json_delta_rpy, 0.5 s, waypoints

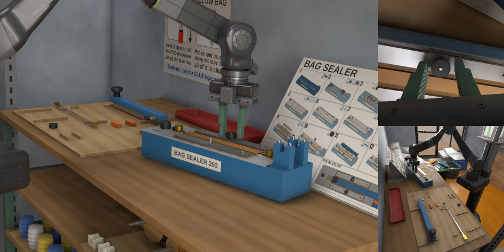R 549 -400 98, 0 0 -100, 23 -97 0, 35. Base. Camera -607 -1275 461, 73 64 -24, 67 -75 4

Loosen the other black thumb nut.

{"arm": {"position": {"x": -0.3, "y": 0.3, "z": -0.1}, "rotation": {"roll": 0.0, "pitch": 0.1, "yaw": -15.5}, "grip": 0.00}, "base": {"forward": 0.1, "left": 0.0, "turn_left": 0.0}}
